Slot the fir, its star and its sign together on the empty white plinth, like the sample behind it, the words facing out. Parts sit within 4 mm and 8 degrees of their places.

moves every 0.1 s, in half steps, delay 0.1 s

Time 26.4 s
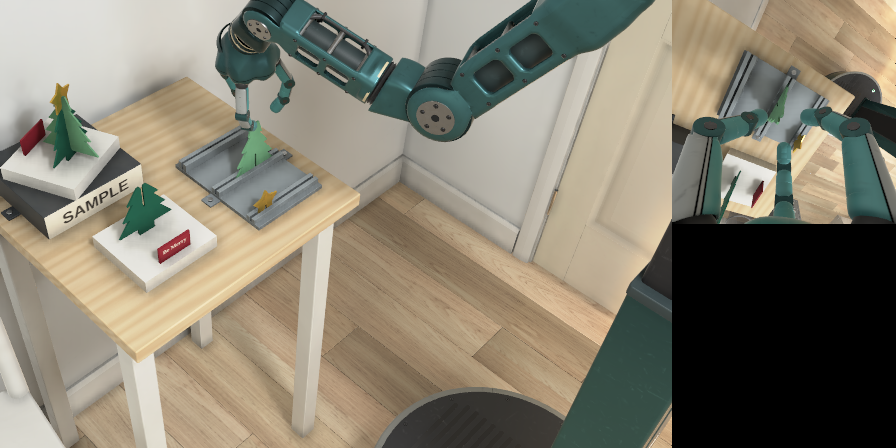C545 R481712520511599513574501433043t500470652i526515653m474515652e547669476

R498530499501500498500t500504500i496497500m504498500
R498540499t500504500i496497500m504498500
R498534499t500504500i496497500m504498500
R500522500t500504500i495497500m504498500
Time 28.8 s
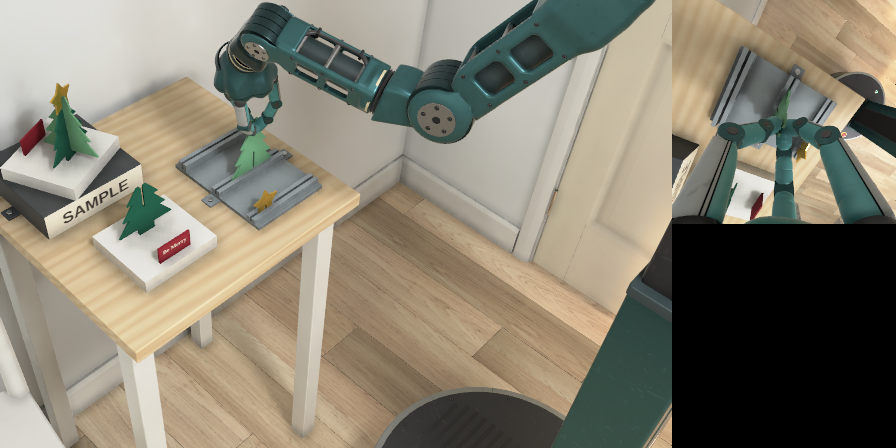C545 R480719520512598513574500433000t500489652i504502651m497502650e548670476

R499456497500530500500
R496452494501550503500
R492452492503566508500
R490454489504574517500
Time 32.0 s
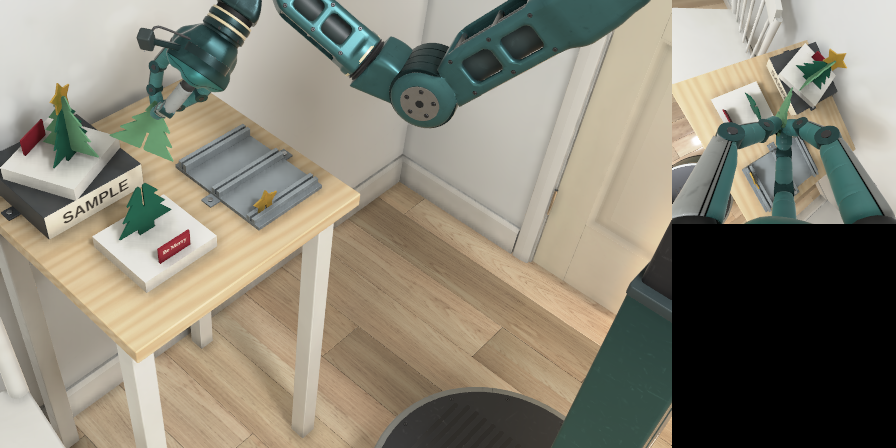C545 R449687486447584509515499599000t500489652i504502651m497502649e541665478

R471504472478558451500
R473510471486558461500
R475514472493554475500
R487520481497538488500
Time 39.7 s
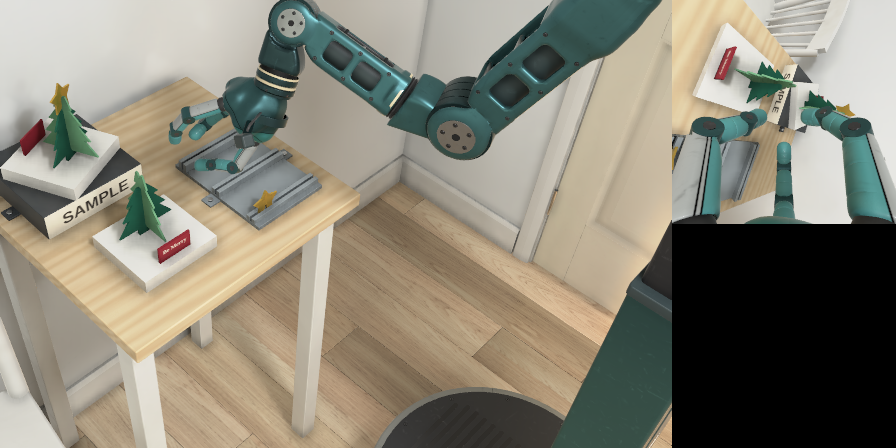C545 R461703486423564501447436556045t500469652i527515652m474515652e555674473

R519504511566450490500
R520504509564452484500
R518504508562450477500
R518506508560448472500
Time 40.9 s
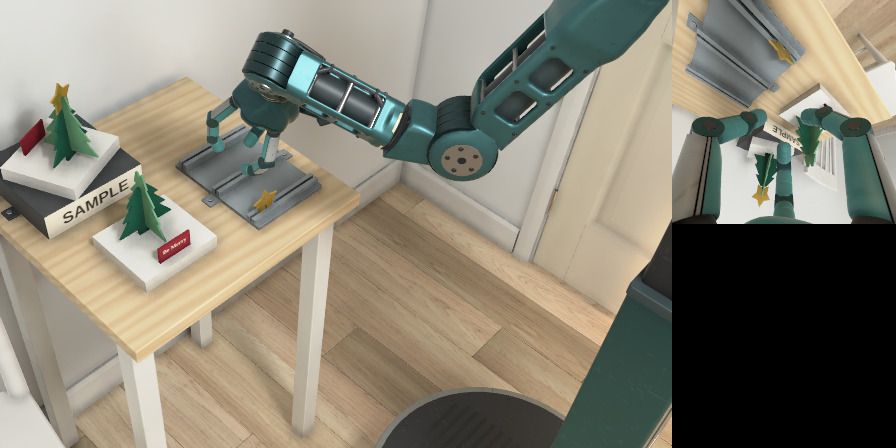C545 R477711492466594510461495408045t500469652i527515652m474515652e553675463

R525526509513426466500
R520528509507424468500
R516534507499422471500
R513536506496422474500
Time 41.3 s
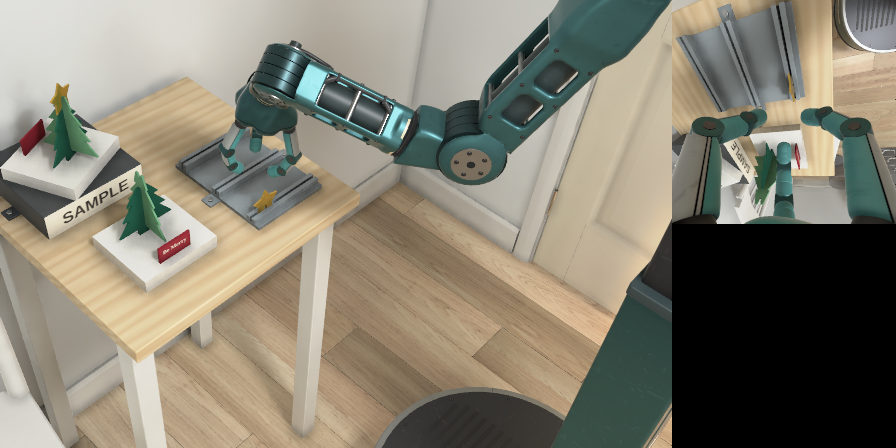C545 R483717494488599506516508402045t500469652i527515652m474515652e557676463

R511538505496426483500
R509538504497436492500
R505530502498456499500
R502522501499476502500
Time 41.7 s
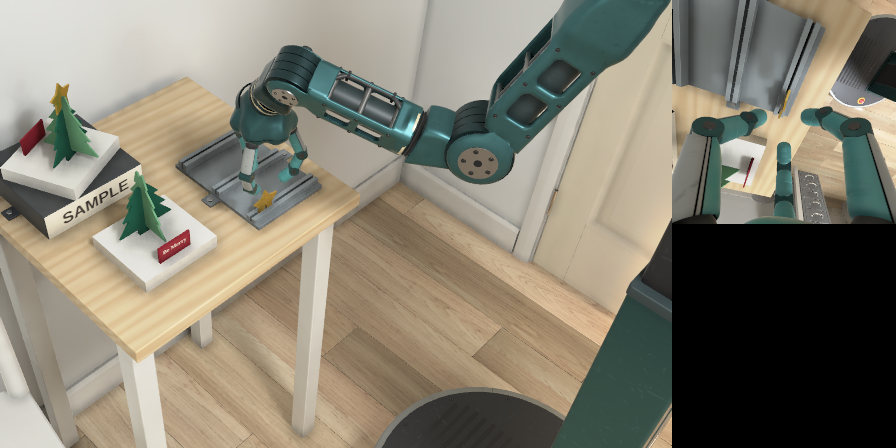C545 R486725495500600500566500425045t500469652i527515652m474515652e561678466

R500512500499490502500
hold
hold
R504506502500500500500t500502500i498499500m502499500
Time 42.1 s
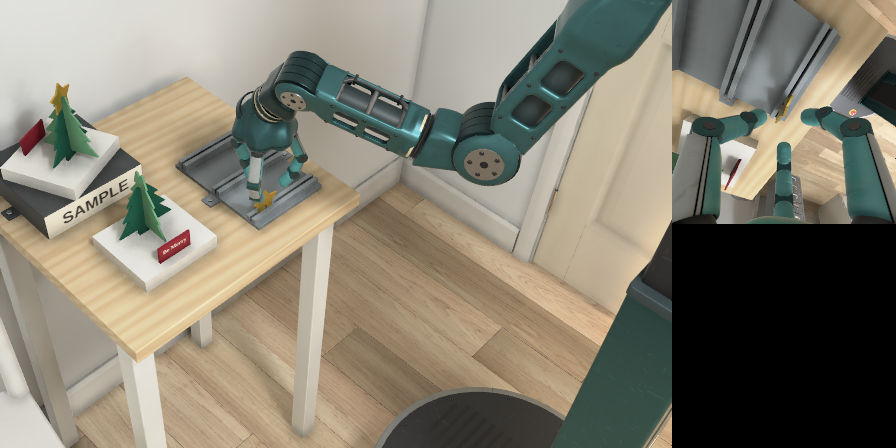C545 R486728495500600500574500433045t500469652i527515652m474515652e562679466

R505514504t500504500i496498500m504498500
R505528504m504498500
R505536504t500504500i496498500m504497500
R503532503t500504500i496498500m504497500
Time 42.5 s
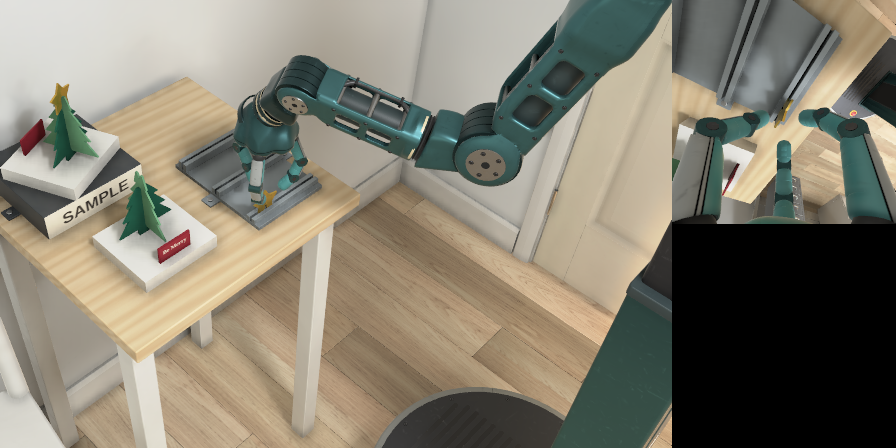C545 R487731495500600500574500433038t500472652i524514652m477513652e563679466

R500522500i496498500m504497500
R500510500t500504501i496498500m504497500
R500502500t500504501i496498500m504497500
Rt500504500i496498500m504497500
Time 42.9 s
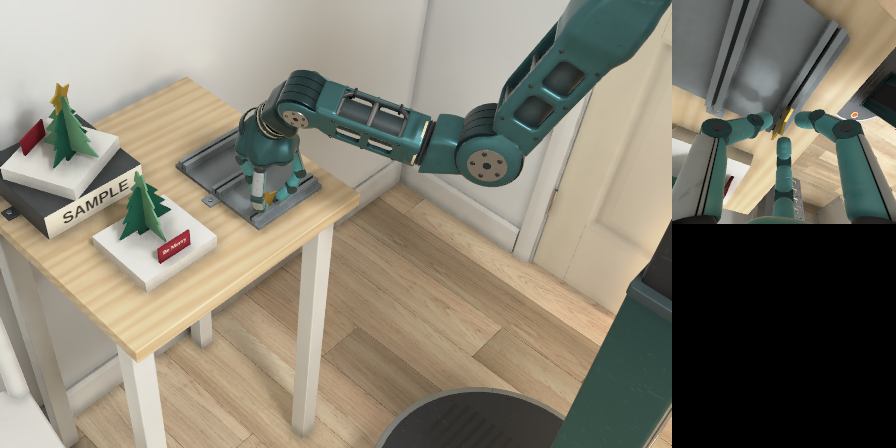C545 R487736496500600500574500433028t500477652i519511652m482511653e564679466

Rt500506500i496498500m505497500
Rt500506500i496498500m505497500
Rt500505500i496497500m505497500
Rt500506500i496497500m505497500
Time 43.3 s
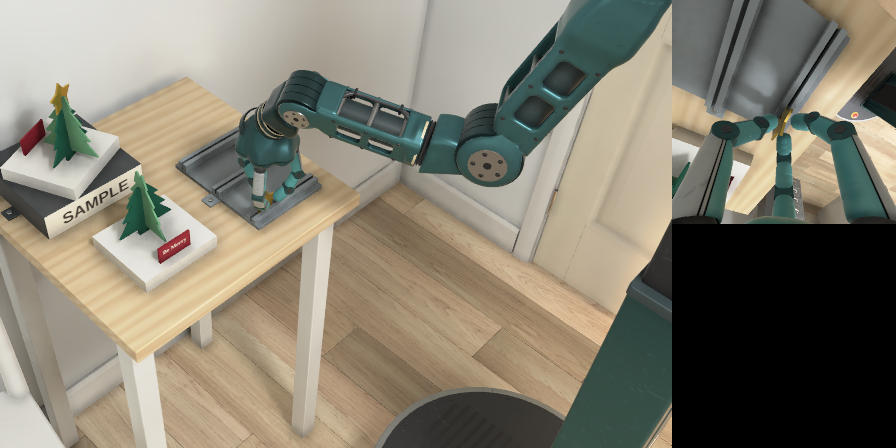C545 R487736496500600500574500433016t500484653i515509653m487508653e564679466

Rt500505500i495497500m505497500
Rt500505500i495497500m505497500
Rt500500499i495497499m501500499
Rt500500499i494497499
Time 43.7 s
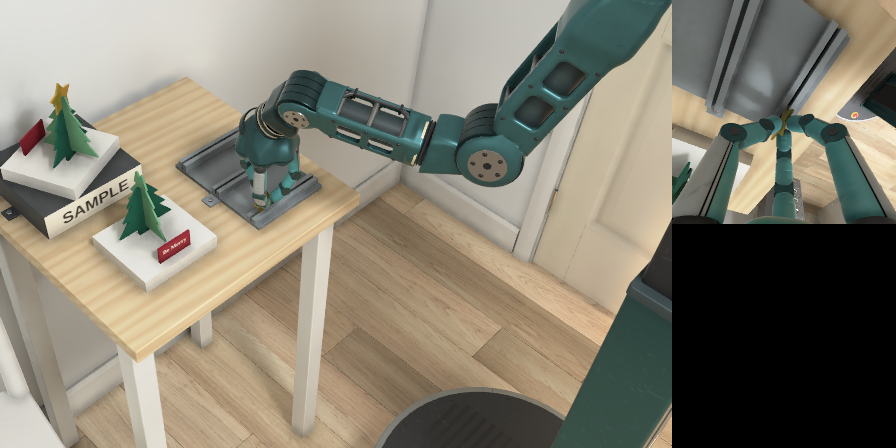C545 R487736496500600500574500433006t500488653i510506653m491505654e564679466

Rt500503499i496498499m503499499
Rt500510496i493496495m511494495
Rt500515493i486492490m518490489
Rt500519489i481489485m522487484
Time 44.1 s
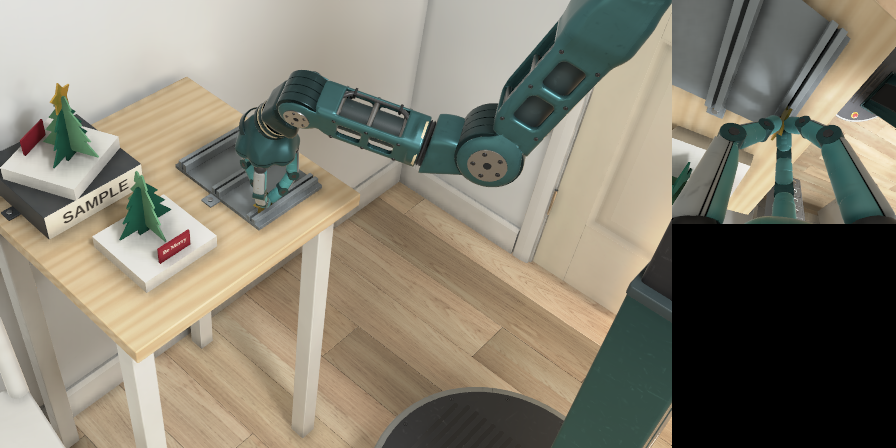C545 R487736496500600500574500433002t500488653i507504653m492504653e564679466

Ri483490488m519489486
R500498500t500518490i483490488m519489486
R500488500
R500472500
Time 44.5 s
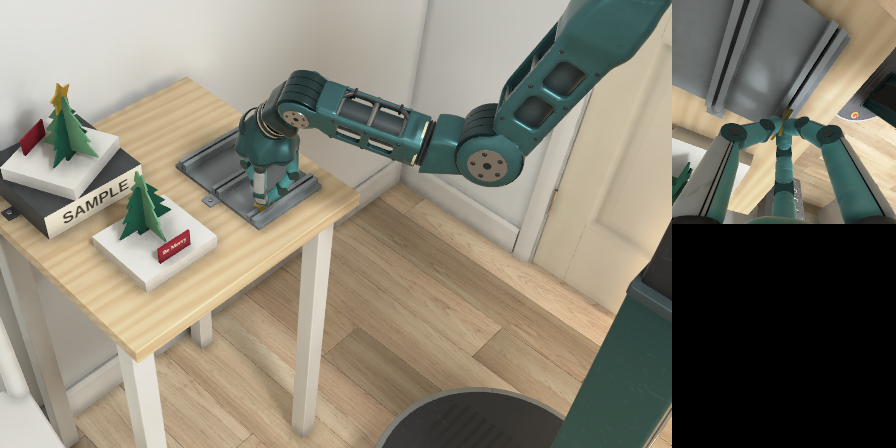C545 R487736496500600500574500433000t500489653i505503651m495503652e564679466

R496446498
R491422496500498500500
R478406490502498501500
R462404483502500501500
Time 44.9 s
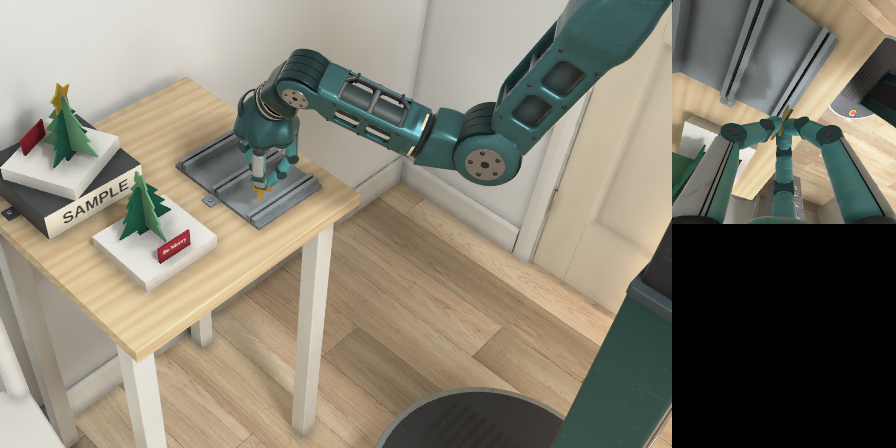C545 R486725495499600500574501433000t500489653i505503651m495503652e562679466

R443412475499500502500
R429422469499500502500
R418438464501500503500
R410452461
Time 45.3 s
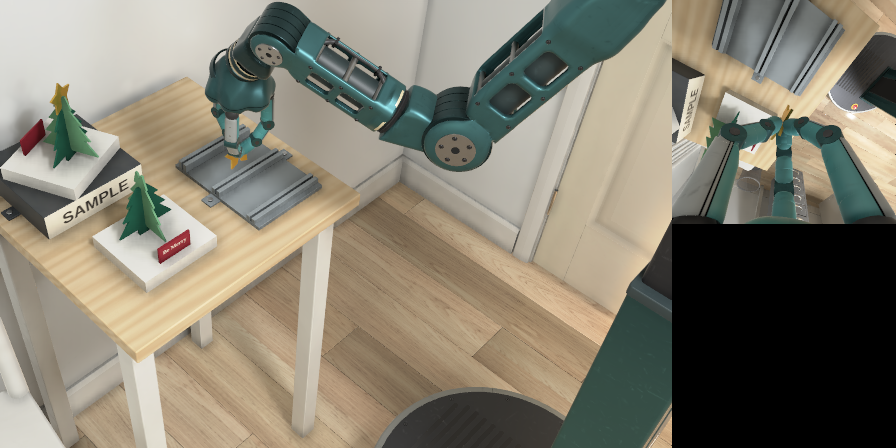C545 R475706491498600501574502433000t500489653i505503651m495503652e549673467

R405468458501500503500
R401480457
R408496460501500503500
R423510466
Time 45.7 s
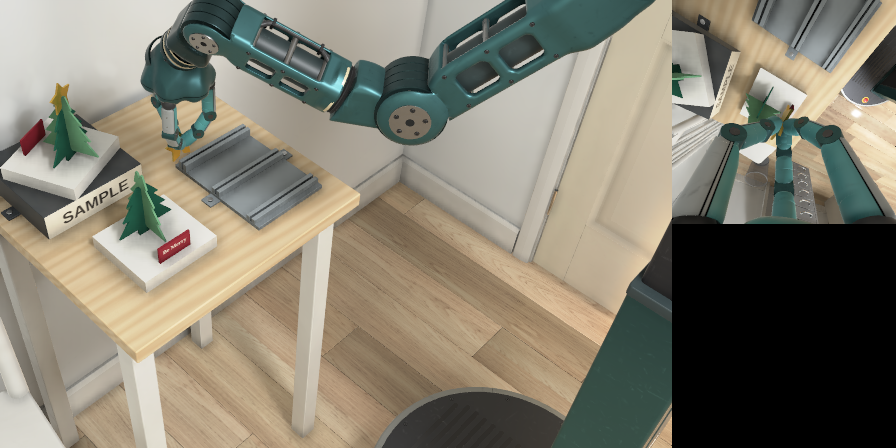C545 R454698482497600502574504433000t500489653i505503651m495503652e532660464

R452522479501500503500
R480524491
R495516498
hold
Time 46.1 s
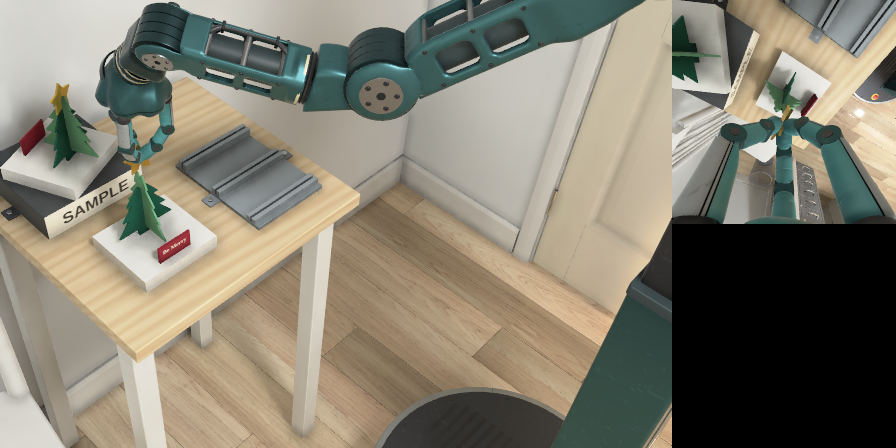C545 R442702477496600502574504433000t500489653i505503651m495503652e523650461

hold
R502502501501500503500
hold
hold
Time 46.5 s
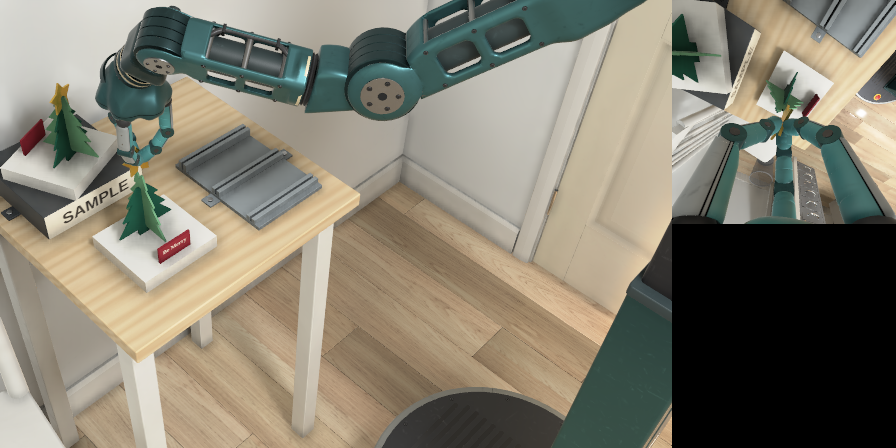C545 R442702477495600503574506433000t500489653i505503651m495503652e524651461

hold
R499504502497500501500
R498508504497500503500
R499510502497500503500
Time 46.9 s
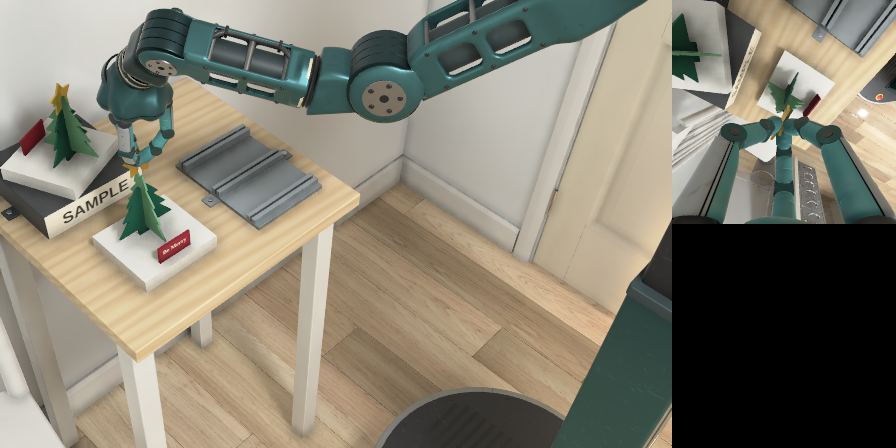C545 R442703478494600502574506433000t500489653i505503651m495503652e524651461

R500510500
R500510500
R500510500
R500508500
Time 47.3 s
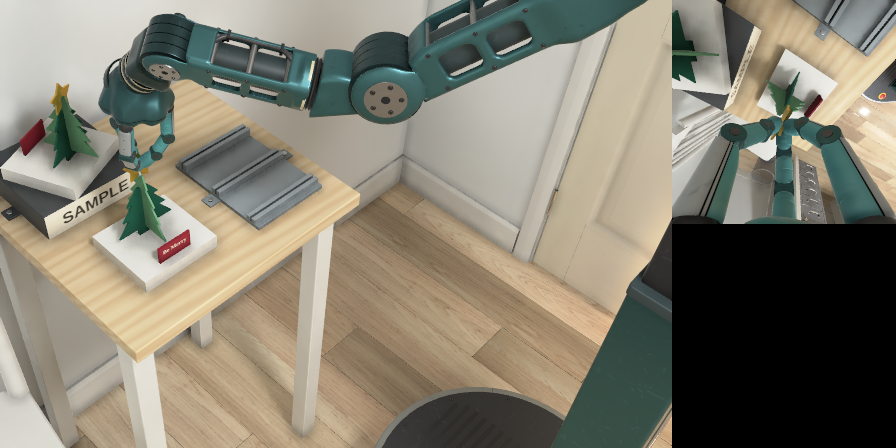C545 R442705478493600501574506433000t500489653i505503651m495503652e525652462

R499508502
R499510502
R500510500
R502508501
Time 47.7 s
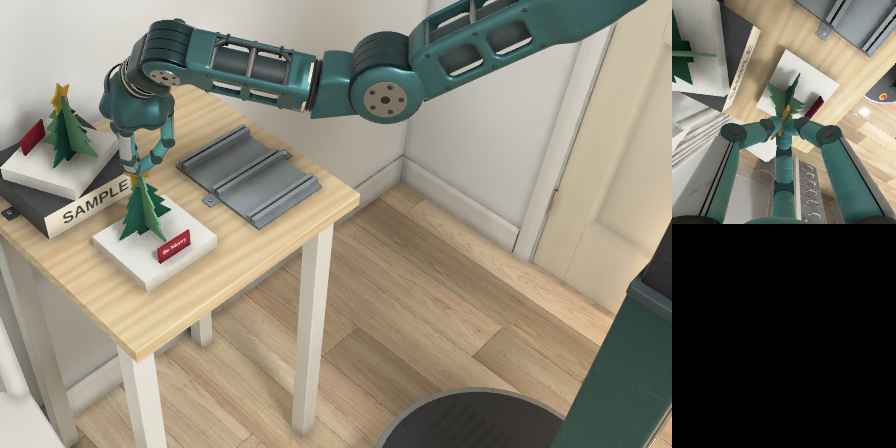C545 R442707478493600501574506433000t500489653i505503651m495503652e525652462

R502508501
R500506500
hold
hold
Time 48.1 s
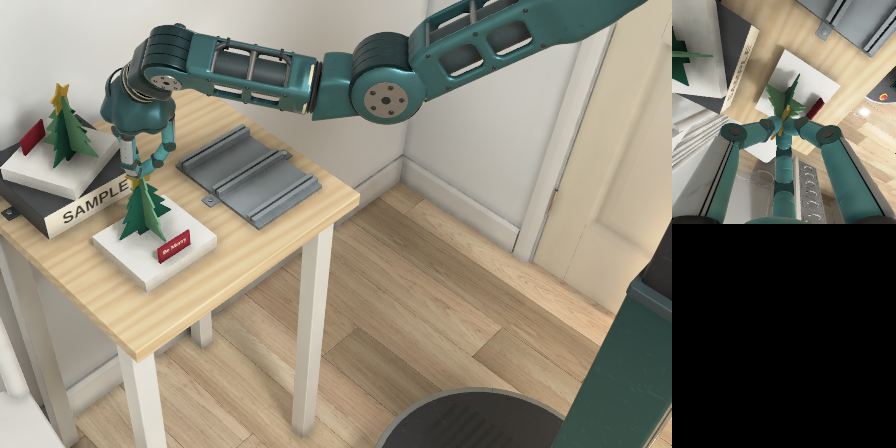C545 R442709478493600501574506433000t500489653i505503651m495503652e525652462

Rt500517491i485491489m517490488
Rt500508496i493496495m508495495
Rt500499500i499500500m501500500
Rt500499500i501501500m499501500
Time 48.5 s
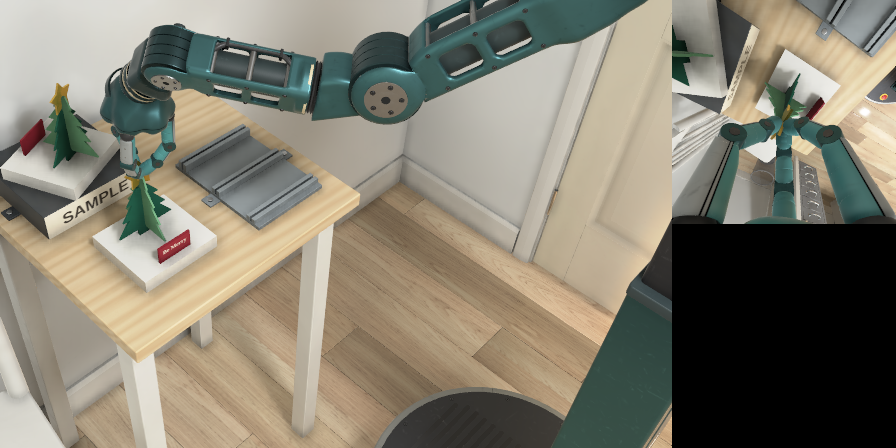C545 R442709478493600501574506433000t500488653i506503651m495503652e525652462

Rt500499500i501501500m499501500
Rt500499499i501501499m499501499
Rt500497499i502501499m498501499
Rt500491499i508505501m491505500
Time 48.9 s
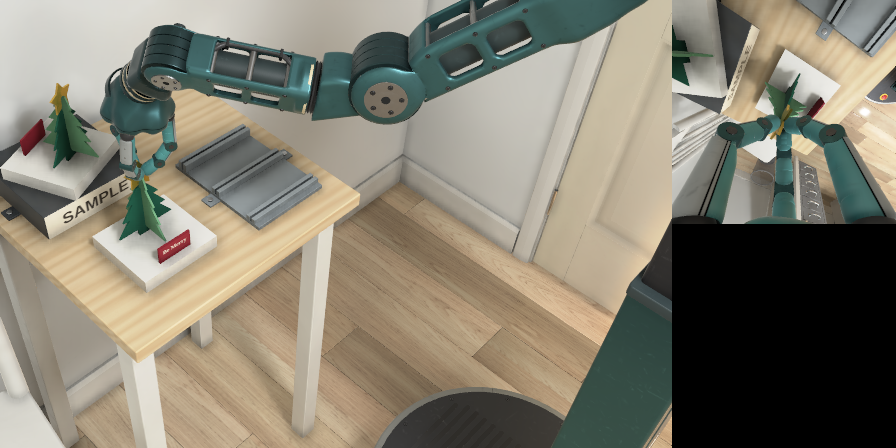C545 R442709478493600501574506433005t500486653i508504651m492504652e525652462

Rt500487499i514508501m486508500
Rt500486500i516509502m483510501
Rt500492500
Ri507504500
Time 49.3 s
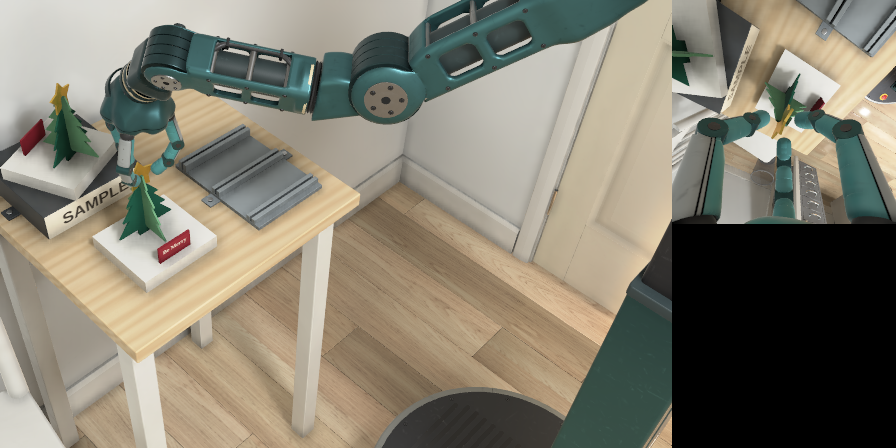C545 R442709478493600501574506433037t500471652i522513653m478513652e525652462

hold
hold
hold
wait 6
R500492500
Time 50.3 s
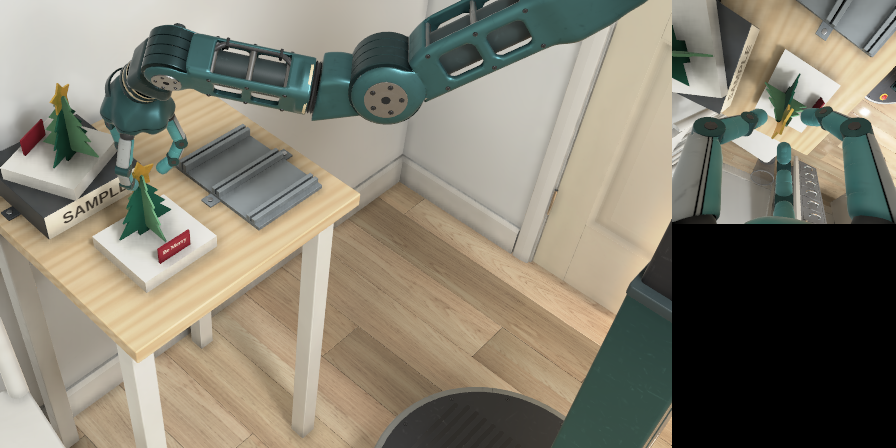C545 R442709478493600501574506433045t500470652i527515652m473515653e525652462

R500480500
R503462497
R510448493
R516442488
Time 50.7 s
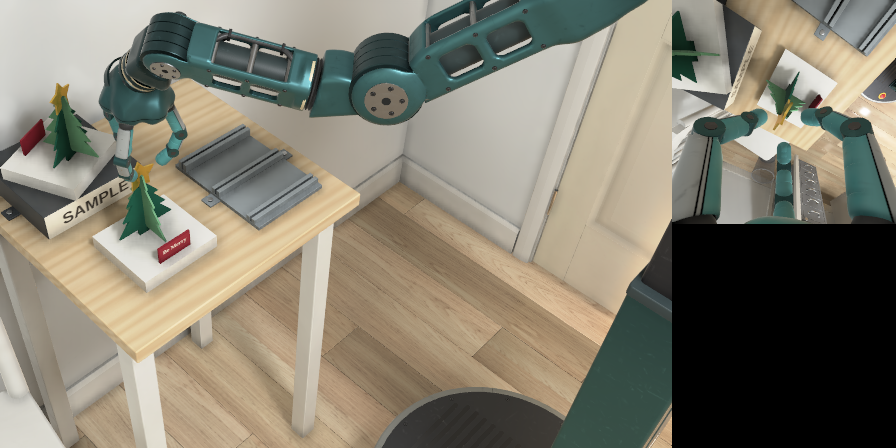C545 R442703477493600501574506433045t500469652i527515652m473515653e525652462

R523442482
R521452483
R511466490
R504482495
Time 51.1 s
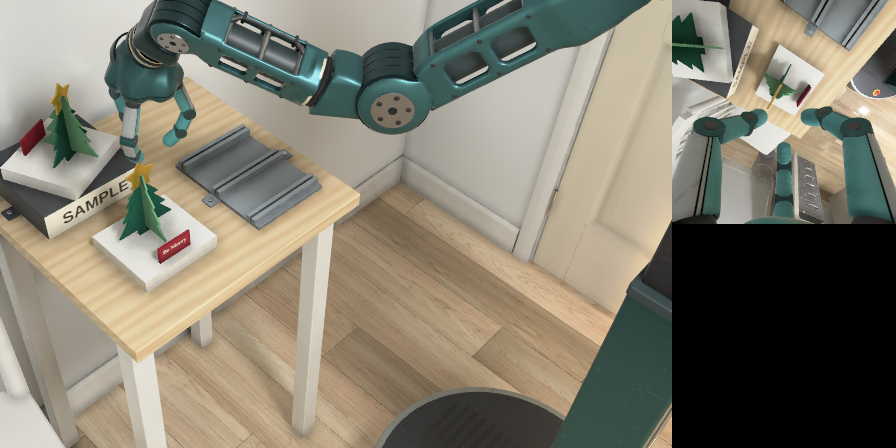C545 R446692474492600501574506433045t500469652i527515652m473515653e527654460

hold
hold
hold
hold
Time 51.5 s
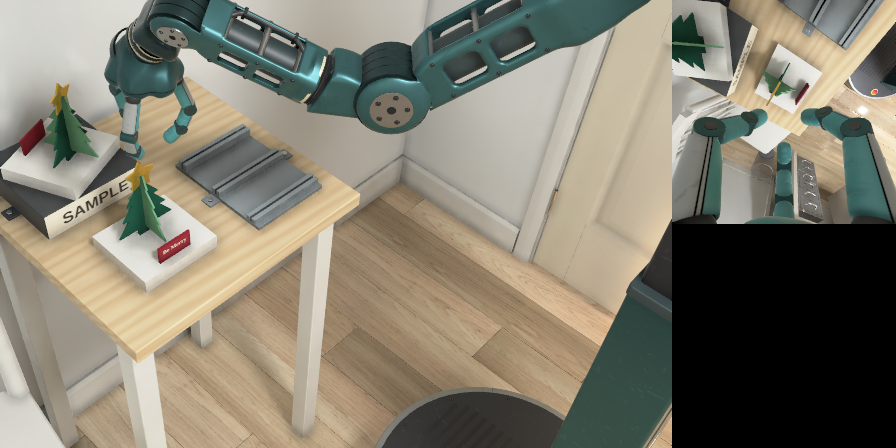C545 R447690474493600501574506433045t500469652i527515652m473515653e527654460

hold
hold
hold
hold
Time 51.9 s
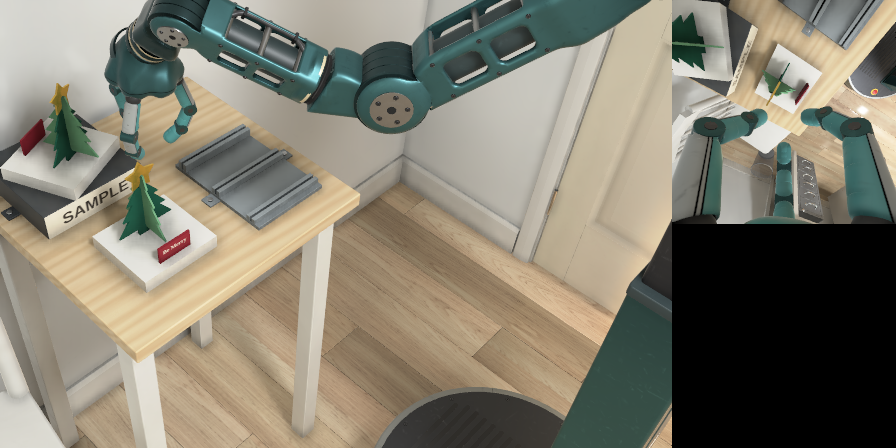C545 R447690473493600501574506433045t500469652i527515652m473515653e527654460

hold
hold
hold
hold
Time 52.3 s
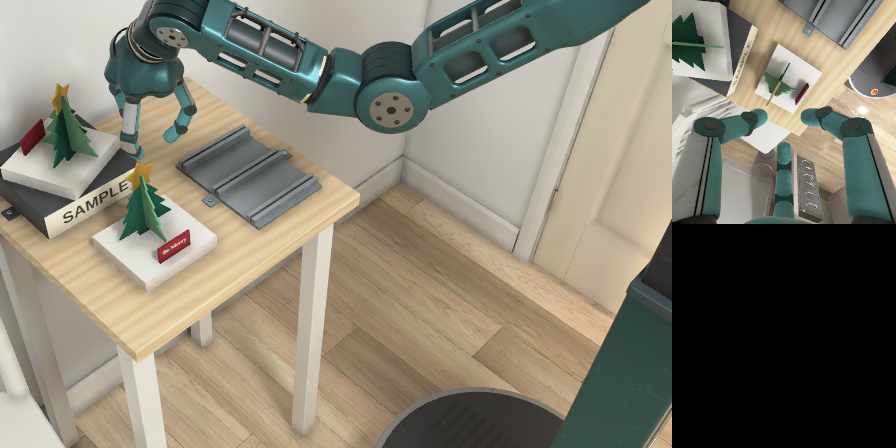C545 R447690474493600501574506433045t500469652i527515652m473515653e527654460

done
